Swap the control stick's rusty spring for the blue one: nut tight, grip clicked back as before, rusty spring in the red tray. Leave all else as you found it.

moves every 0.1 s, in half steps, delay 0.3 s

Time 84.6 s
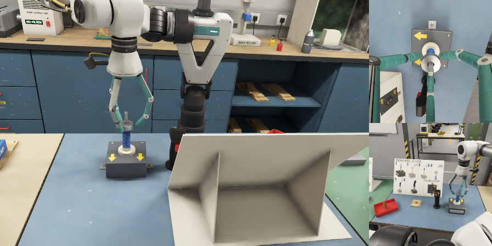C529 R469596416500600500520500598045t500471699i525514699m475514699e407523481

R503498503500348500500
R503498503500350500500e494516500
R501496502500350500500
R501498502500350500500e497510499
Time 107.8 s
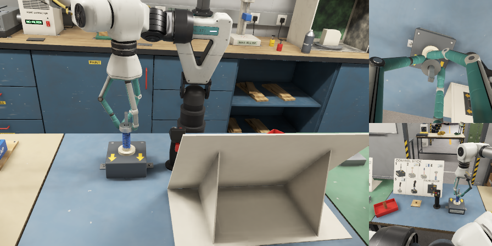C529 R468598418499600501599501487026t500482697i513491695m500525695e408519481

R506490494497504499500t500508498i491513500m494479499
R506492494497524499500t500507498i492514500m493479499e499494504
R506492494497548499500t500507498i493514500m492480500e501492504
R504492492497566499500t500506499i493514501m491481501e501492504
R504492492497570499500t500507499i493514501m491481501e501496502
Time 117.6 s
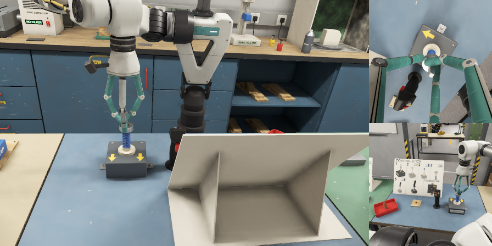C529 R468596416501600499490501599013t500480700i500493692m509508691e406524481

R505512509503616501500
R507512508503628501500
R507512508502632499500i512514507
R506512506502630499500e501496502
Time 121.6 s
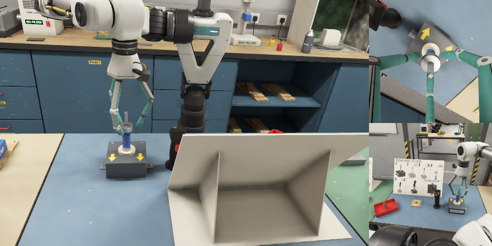C529 R469597417500600500403500476046t500471700i526515699m474515699e406528479

R503498501500348500500t500503500i498499500m502499500
R503498503500350500500t500505500i493496500m507497500e496508501
R501498504500358500500t500505500i491495500m509495500
R501498502500400500500t500505500i496498500m504498500
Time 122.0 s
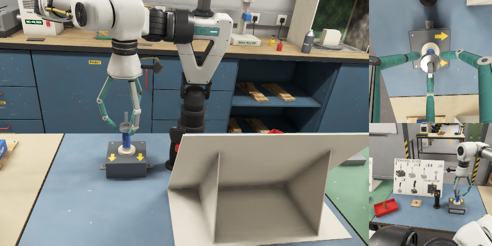C529 R469597416500600500469500405046t500471700i526515699m474515699e406530479

R503498501500446500500t500501500i501500500m499500500
R503498503t500514495i483487493m517492494
Rt500527490i465478484m535482485
Rt500537484i453472474m547475475
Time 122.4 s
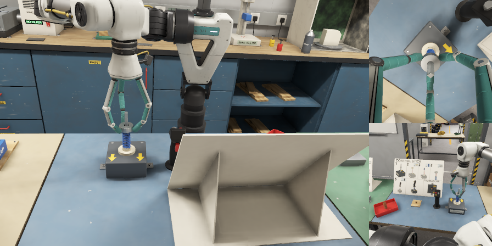C529 R469597416500600500542500409035t500476700i520514700m479511700e405531479

R503496501500506500500m547475475
R503496501500536500500
R503496501500570500500t500534486m547476475e499496503
R503496501500596500500
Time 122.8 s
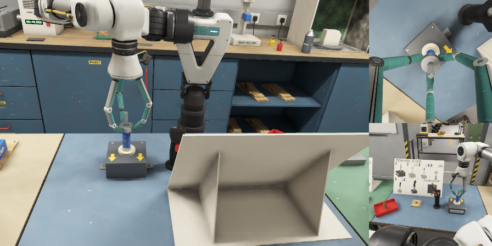C529 R469598417500600500545500411030t500479698i519511699m480510699e405532479

R504496501500606500500i451478475m542472476
R507496502500610500500i447484475m537468477e501494502
R506496500501610502500i444488474m534463477
R504496499498608501500t500534486i446494476m532458477
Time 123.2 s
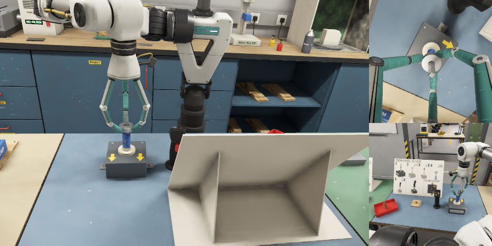C529 R468598417500600500508500400031t500479698i525504699m488516698e405531479

R498494501498606501500i449501479m529453477
R494494502498604501500t501530488i457510484m524450479e494494508
R491492505500604500500t501526491i464518488m517447481
R491492505500604500500t500521493i476503491m517467488
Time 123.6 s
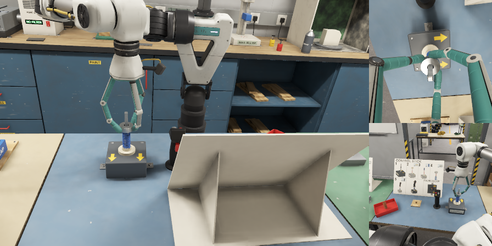C529 R470598416500600500447500415027t500481697i514492696m492524697e406530478

R489492505500598500500t500514496i486509496m505471494
R489492505500570500500t500508499i494514501m494475499
Rt500505499i500518503m485480502
Rt500503500i503521505m477486506
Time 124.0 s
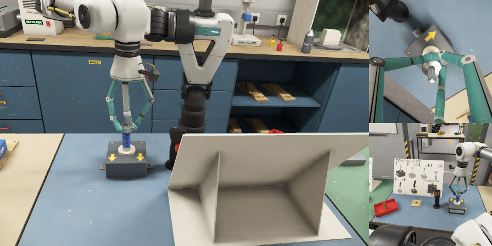C529 R470598416500600500408500460025t500483696i506486692m507524693e406529479

Rt500501500i506523506m475488506
Rt500500501i507523506m473490507
Rt500500501i504514503m476495506
Rt500499500i502507501m474498507
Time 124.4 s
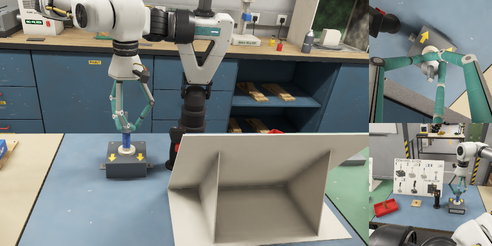C529 R470598415501600500402501481025t500481698i509486692m511518691e406529479

Rt500496500i507507501m469502508
Rt500493499i509509501m466504508
Rt500493500i509507501m463505509
Rm457505509
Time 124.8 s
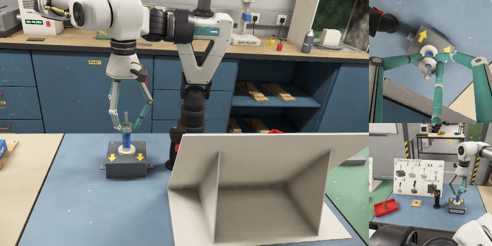C529 R469597415501600499402501482028t500476700i518507698m509515691e405529479

Rm453504509
Rm472500503
R503494501500506500500t500497500i503502500m497498500e501494502
R501472502500532500500t500491500i508504500m503499499
